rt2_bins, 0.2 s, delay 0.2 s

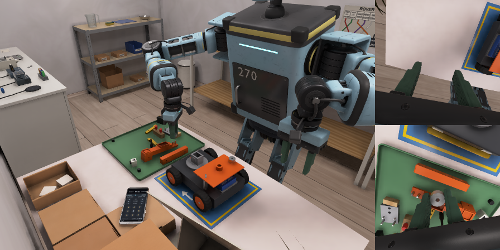R 394 -174 917, 0 0 -100, 84 55 0, 23. L 364 336 1053, 1 1 -100, 2 -100 -1, 55. Base. Camera 945 579 1517, -55 -66 -51, -76 65 -2

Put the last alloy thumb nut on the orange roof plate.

0 139 165 147 127 128 170 254 128 128 128 128 128 128 129 128 128 128
